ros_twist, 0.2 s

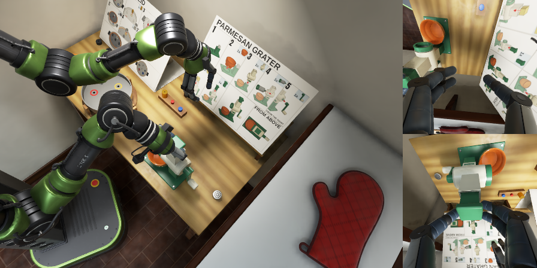R 548 -138 272, 43 11 -90, -37 93 -7, 38, tips 0 -27 144, 12 28 146, -12 28 146. L 687 0 295, 9 -30 -95, 92 39 -3, 49, tips 0 33 145, 12 -32 146, -12 -32 146. Camera 442 -413 961, 25 37 -90, 92 -38 10

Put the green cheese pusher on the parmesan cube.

right_twist: {linear: {x: 0.000, y: 0.000, z: 0.000}, angular: {x: 0.00, y: 0.00, z: 0.00}}
right_gripper: {position: 0.023}
right_thumb: {thumb_x: 0.000, thumb_y: 0.000, thumb_z: 0.000}
right_index: {index_x: 0.000, index_y: 0.000, index_z: 0.000}
right_middle: {middle_x: 0.000, middle_y: 0.000, middle_z: 0.000}
left_twist: {linear: {x: 0.000, y: 0.000, z: 0.000}, angular: {x: 0.00, y: 0.00, z: 0.00}}
left_gripper: {position: 0.049}
left_thumb: {thumb_x: 0.000, thumb_y: 0.000, thumb_z: 0.000}
left_index: {index_x: 0.000, index_y: 0.000, index_z: 0.000}
left_middle: {middle_x: 0.000, middle_y: 0.000, middle_z: 0.000}
